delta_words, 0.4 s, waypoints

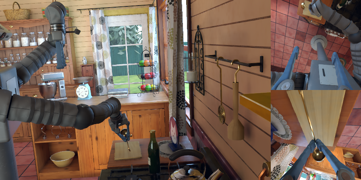R -88 541 1499, 23 87 44, -95 29 -8, 2. L -363 94 1340, 0 100 0, 16 0 -99, 124. Camera 1382, -1 18 98, 100 7 0

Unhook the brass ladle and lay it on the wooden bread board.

R down 14 tipaway 1 close 2
